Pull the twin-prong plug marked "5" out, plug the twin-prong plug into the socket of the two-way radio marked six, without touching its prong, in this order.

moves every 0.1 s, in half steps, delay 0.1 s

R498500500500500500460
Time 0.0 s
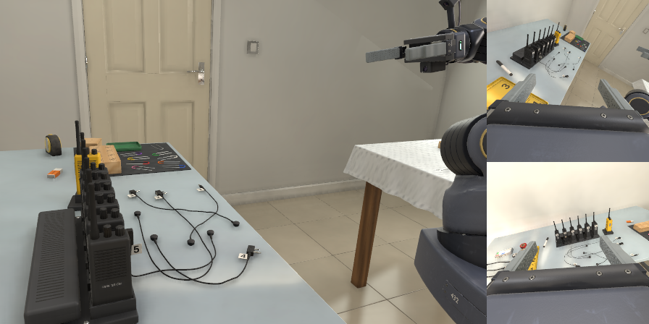C517 R566498434406518472473508596110e685504407 L554504323443532576570472565110e660459287

R486508495502498496460
R469520489505496488460 L498500500
R447534481510496479500
R428546474514494473460
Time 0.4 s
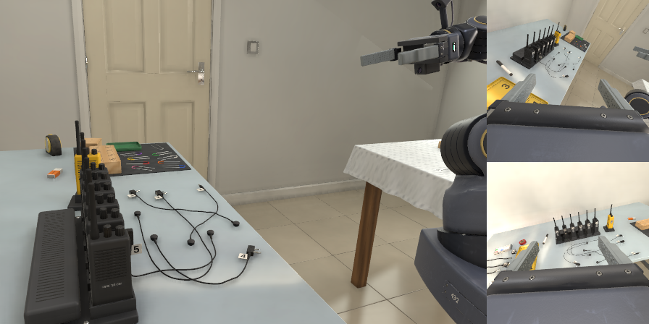C517 R562501432407524471472507596097e683501409 L554504323443532576570472565110e660459287

R416552468515492471460
R413556466515492471460e418400559
R415558466515492471469
R415558466512492475500
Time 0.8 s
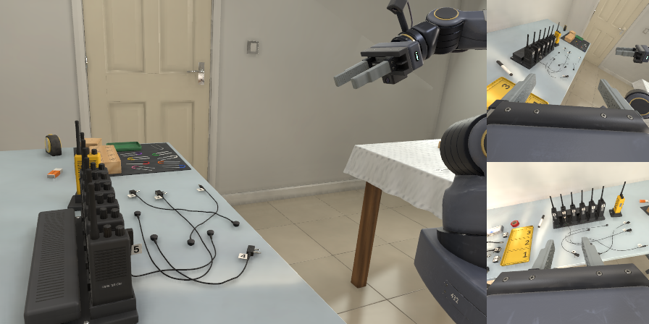C517 R544512425417547470468503595040e670480419 L554504323443532576570472565110e660459287

R415556466512494479500
R419554467510496481500
R417556466510496483500
R419556467507496487500
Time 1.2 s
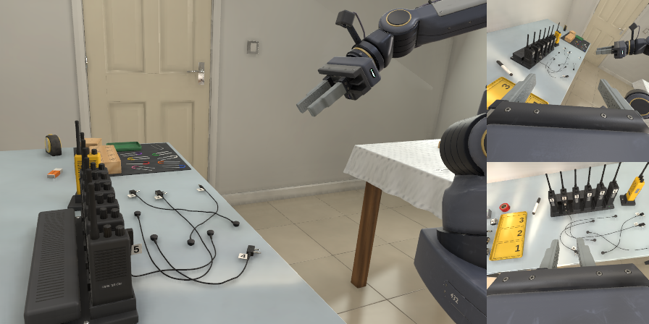C517 R526525418428563471464502593030e644462429 L554504323443532576570472565110e660459287

R419556465505498490500
R419554465505498492500
R417554464505498494500
R417554464
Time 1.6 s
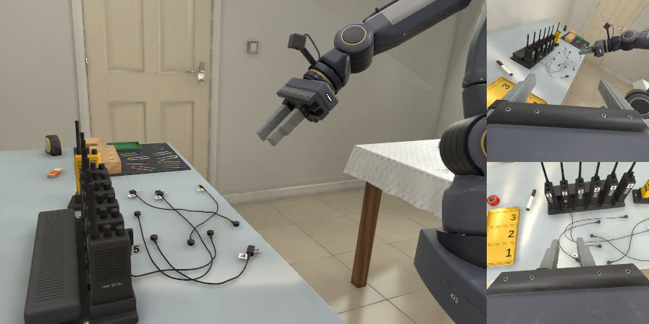C517 R508537411434570472461501592030e615454434 L554504323443532576570472565110e660459287

R417554463502500498500
R419552463
R419552463
R417554463500500500500
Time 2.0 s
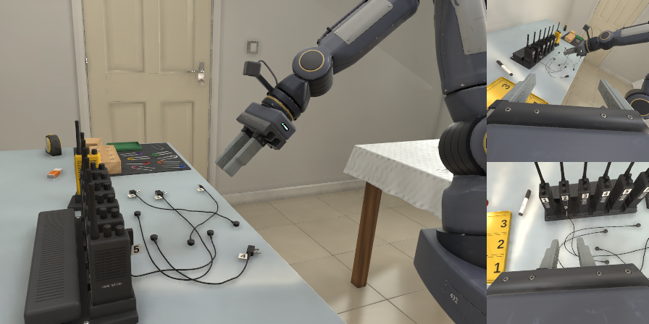C517 R490550402435571472461500592030e588456436 L554504323443532576570472565110e660459287

R417552463
R417552463
R425546467
R434540472
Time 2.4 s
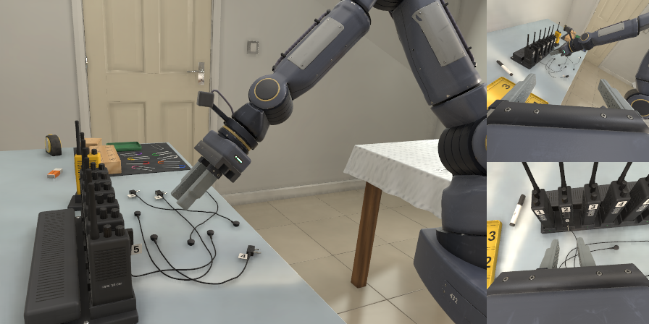C517 R472562394436572472460501592030e564464432 L553504323443532576570472565110e660459287

R450530477
R465520487
R479510492
hold
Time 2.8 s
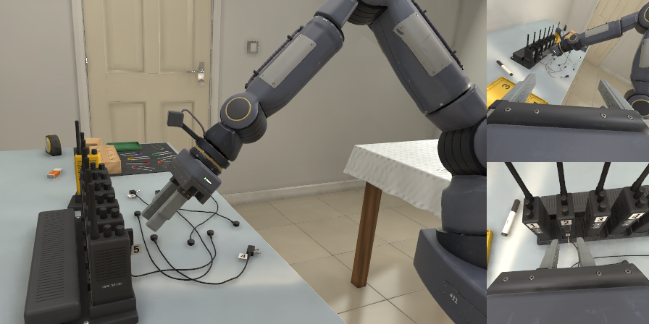C517 R462568390436571472461500592030e552471428 L553504323443532576570472565110e660459287

hold
hold
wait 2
R502496500
hold
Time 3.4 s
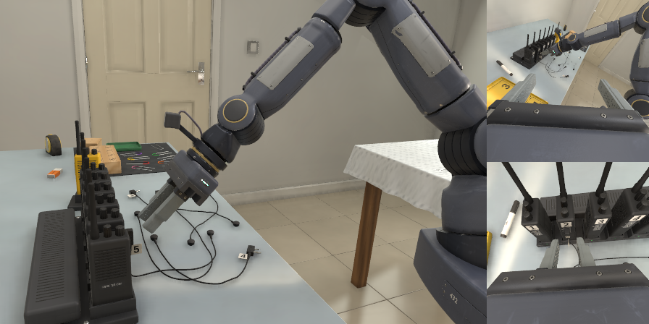C517 R462569390436571472461500592030e551472427 L553504323443532576570472565110e660459287

R504496500
hold
hold
R490510495500500500496
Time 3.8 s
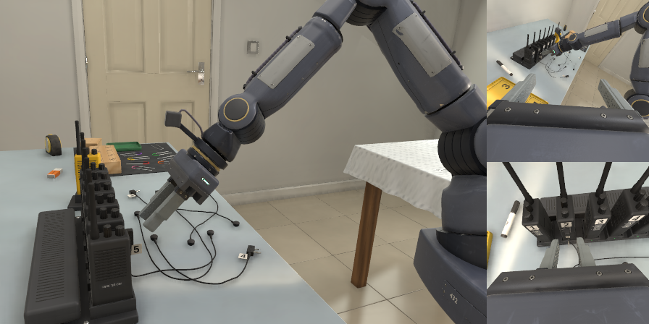C517 R462568390436571472461500592030e552471427 L553504323443532576570472565110e660459287

R481522492500500500492
R479526490
R483520492
R487514493
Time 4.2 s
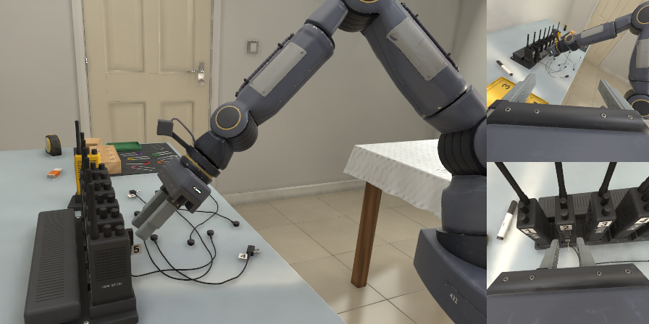C517 R458572388436571472461500592028e547475426 L553505323443532576570471565110e660459287

R492508497
hold
hold
R502498500500500500478
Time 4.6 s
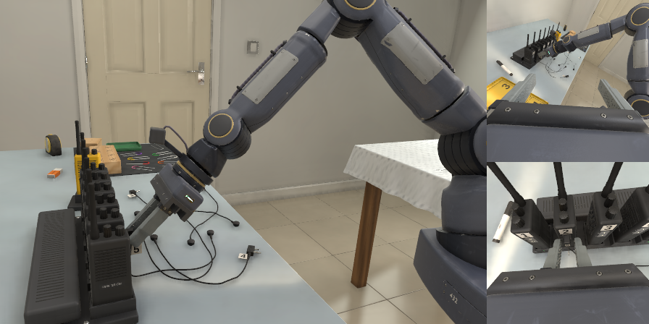C517 R456575388436571472461500592022e545477425 L553504323443532576570472565110e660459287

hold
hold
hold
hold
hold
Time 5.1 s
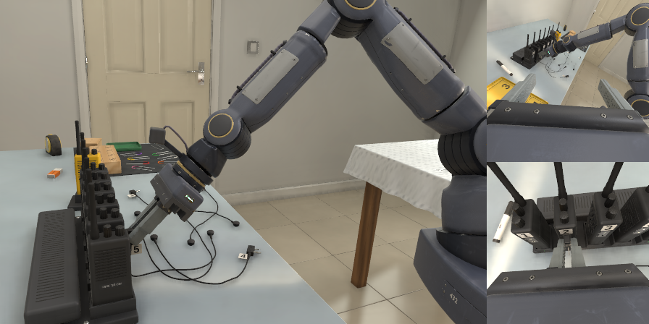C517 R456575387436571472461500592009e545477425 L553504323443532576570472565110e660459287

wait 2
R508498503
R514498505
R523498510
R531498513
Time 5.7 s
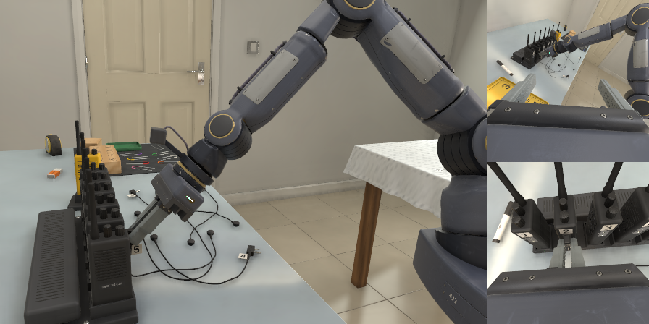C517 R457575388435571472461500592009e545477426 L553505323443532576570471565110e660459287

R535498515
R527498514
R512500527
R500500548
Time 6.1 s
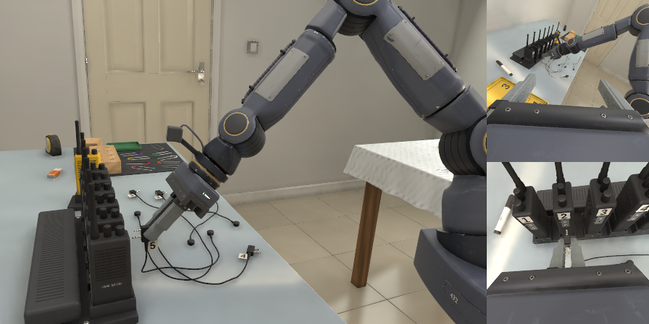C517 R463574391436571472461500592009e548476430 L554504323443532576570472565110e660459287

R485498573
R476498586
R468498592
R466498593
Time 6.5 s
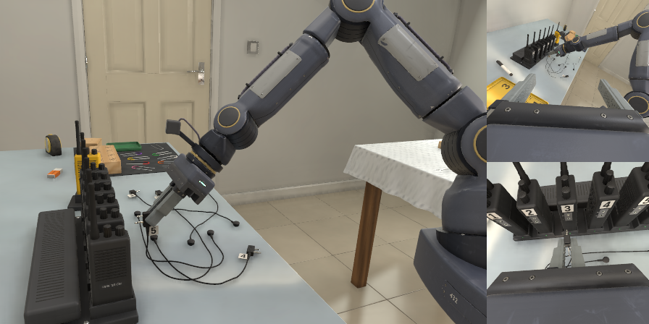C517 R459575407436571472461500592009e550478440 L554504323443532576570472565110e660459287

R464498591
R462498593
R460498591e493536534
R460498587e489540529
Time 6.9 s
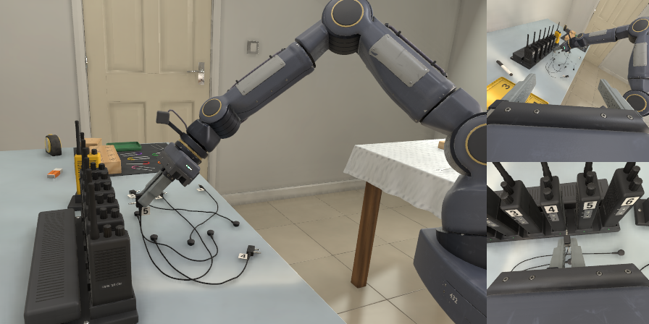C517 R450574427436571472460501592009e550484448 L553504323443532576570472565110e660459287

R459498583e486540523
R462498569
R468498549
R473498534
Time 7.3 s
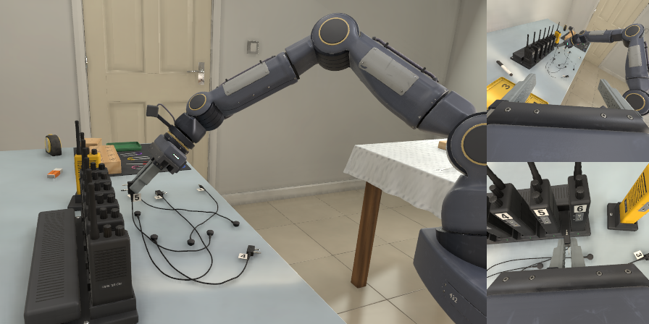C517 R442575444436571472460501592009e547493453 L553504324443532576570472565110e660459287

R478496516
R484496503
R490498495
R492498495
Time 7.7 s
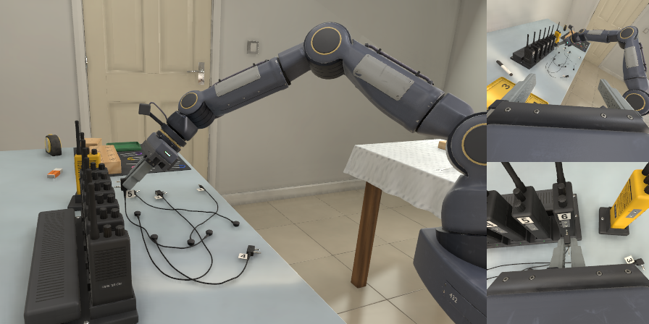C517 R437575447436571472461501592009e544497453 L553504324443532576570472565110e660459287

hold
hold
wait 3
R502496498
hold
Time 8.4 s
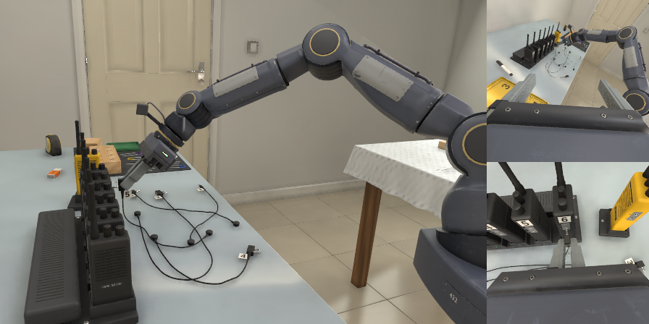C517 R436575447436571472461500592009e543498452 L553504324443532576570472565110e660459287

hold
R502498498
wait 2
R500498498
R496498496
R493498493
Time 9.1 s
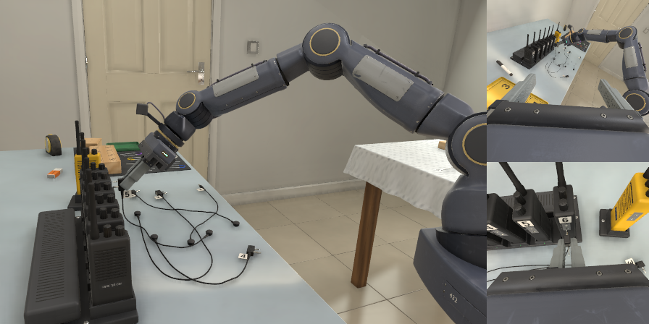C517 R436575446436571472461500592009e543498452 L553504324443532576570472565110e660459287

R491498493
R489498493
R485498491
R483498490
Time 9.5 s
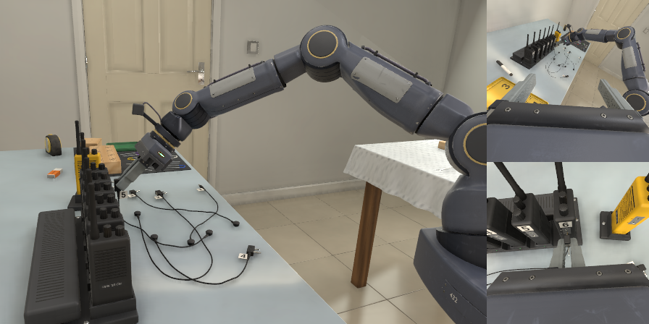C517 R434575445436571472461501592009e542499451 L554504324443532576570472565110e660459287

R483498490
R485498491
R485498491
R491498493
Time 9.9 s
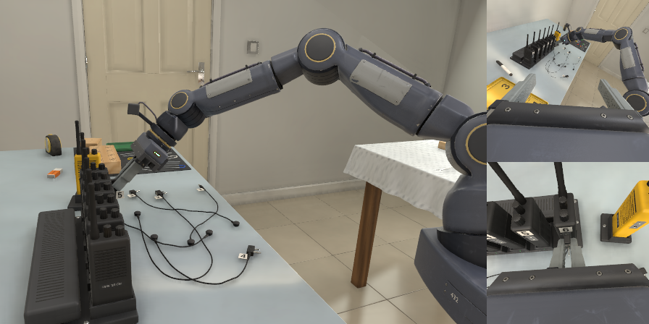C517 R432575445436572472461501592009e540500449 L554504324443532576570472565110e660459287

R498498498
R502498498
R504498498
R504498498
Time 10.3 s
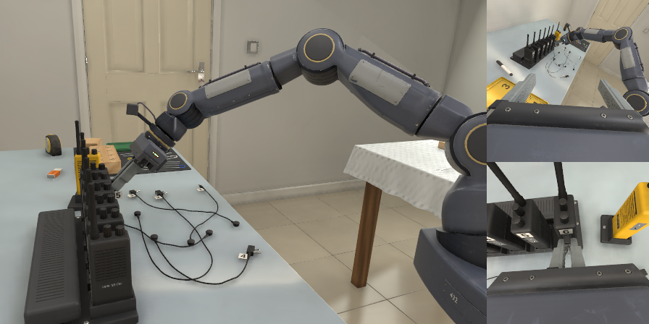C517 R432575444436572472461500592009e540500449 L553504324443532576570472565110e660459287

R504498498
hold
hold
R504498498500498500521
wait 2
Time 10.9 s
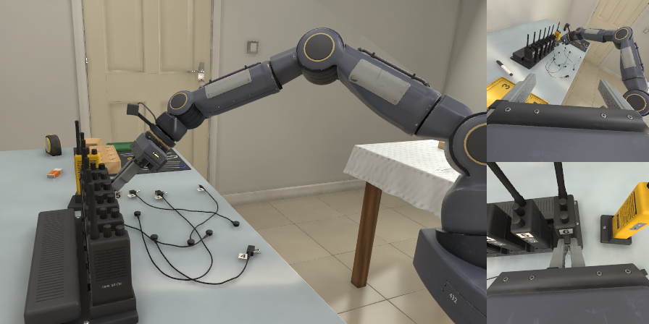C517 R432575444436571472461500592009e540500449 L553504324443532576570472565110e660459287

hold
hold
hold
R508492503500500500530
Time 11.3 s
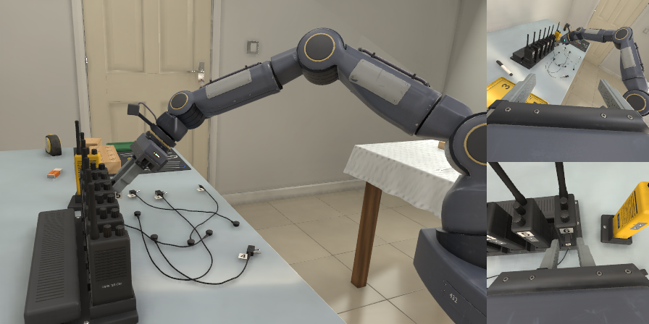C517 R432575444436571472460500592030e540500450 L553504324443532576570472565110e660459287

R521482508
R535466515
R548454520
R558446523
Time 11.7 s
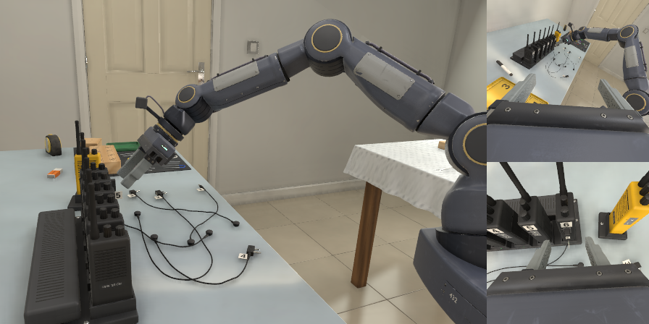C517 R437570447436571472460500592060e544496451 L553504324443532576570472565110e660459287

R560446525
R554450523
R545460518500500500500
R529472511
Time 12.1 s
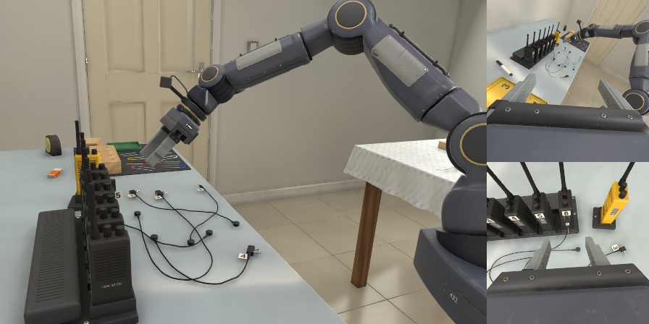C517 R449559452436571472461500592060e555484454 L554504324443532576570472565110e660459287

R514486503
hold
hold
hold
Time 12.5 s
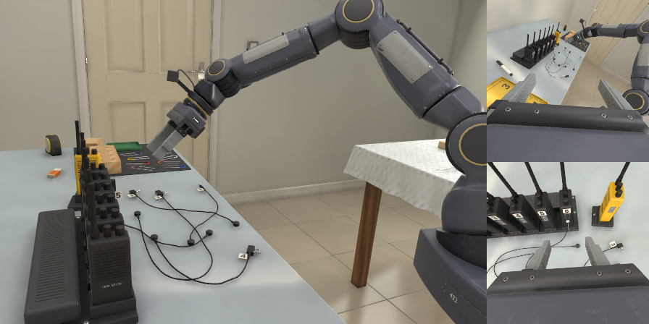C517 R451557453436571472460500592060e558481454 L553504324443532576570472565110e660459287

hold
hold
hold
hold
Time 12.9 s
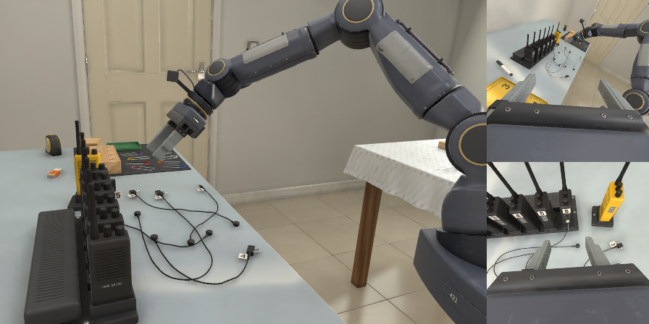C517 R451557453436571472460500592060e558481454 L553504324443532576570472565110e660459287

hold
hold
hold
hold
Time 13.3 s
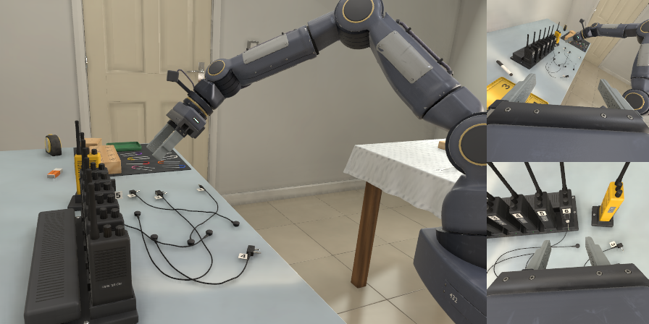C517 R451557453436571472460500592060e558481454 L553504324443532576570472565110e660459287

done
